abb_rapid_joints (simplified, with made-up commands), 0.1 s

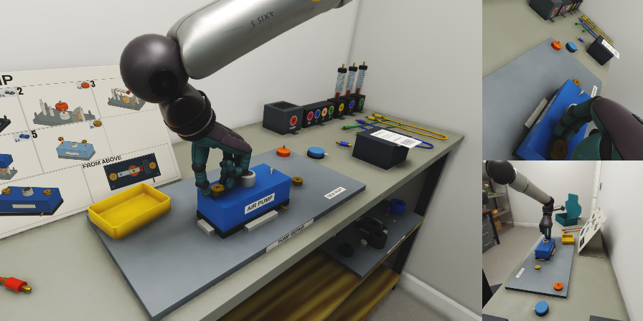R joints -13 93 62 73 81 -96 -22, 486 288 99, 1 1 -100, 34 -94 -1, 30, tips 15 24 125, 24 70 125, 6 70 125, -10 41 66, -22 39 60. Torso joints 889. Camera 72 455 369, 80 -41 -45, -43 -90 5
MoveAbsJ [-12.5,92.7,62.2,73.1,80.6,-96.1,-21.7], v10, fine, tool0;
g_MoveTo 30.5;
Set_thumb [14.9,24.2,124.7];
Set_index [23.7,69.8,125.5];
Set_middle [6.0,69.7,125.5];
Set_ring [-9.6,40.8,65.7];
Set_little [-21.5,39.1,59.8];
Set_torso [889.5];

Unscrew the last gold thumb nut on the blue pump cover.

MoveAbsJ [-15.1,97.3,67.8,56.9,93.4,-104.2,-4.0], v800, fine, tool0;
g_MoveTo 19.7;
Set_thumb [14.9,30.2,124.7];
Set_index [23.7,64.8,125.5];
Set_middle [6.0,64.7,125.5];
Set_ring [-9.6,40.7,65.1];
Set_little [-21.4,39.1,59.9];
